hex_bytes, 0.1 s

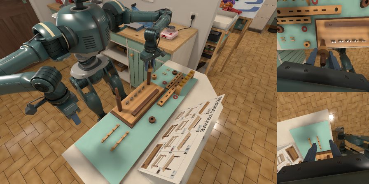R -265 470 293, 0 100 0, -78 0 63, 42. L 60 526 686, 0 100 0, -81 0 -59, 36. Base. Camera 712, -1 74 68, 100 2 0

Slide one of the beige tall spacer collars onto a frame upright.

8008008008008008009EF8008008008008008008B0800800800
